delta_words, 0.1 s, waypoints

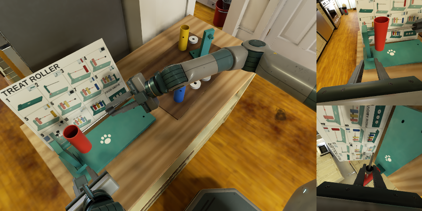R -168 583 357, -85 50 -15, 51 71 -49, 24. L -244 635 134, -53 67 51, 69 0 72, 40. Base. Camera 1623, 0 84 54, 100 0 0

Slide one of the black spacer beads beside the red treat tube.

R left 50 down 1 near 52 tipaway 0 close 24 L right 1 cw 1 B500501500
